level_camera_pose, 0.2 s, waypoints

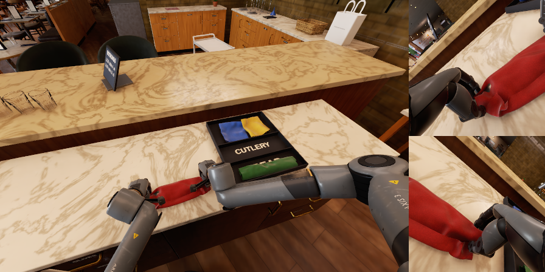R 4 630 354, 0 100 0, -29 0 96, 24, tips 16 23 124, 25 63 125, 6 63 125, -14 62 121. L -224 630 276, -1 100 0, 29 0 -96, 26, tips 17 -22 123, 25 -66 124, 6 -63 125, -14 -63 121. Base. Head 6 46. Camera 647, 0 72 70, 100 0 0
R501657338500600500471500596024t500500500i500500500m500500500r500500500 L444658319499600500529500404026t500500500i500500500m500500500r500500500 B500500500 E500500

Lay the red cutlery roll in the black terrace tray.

R501658339500600500472500596008t500506500i499490499m500492500r500492500 L444658319499600500529500404012t500492500i499507500m500508500r500509500 E499500
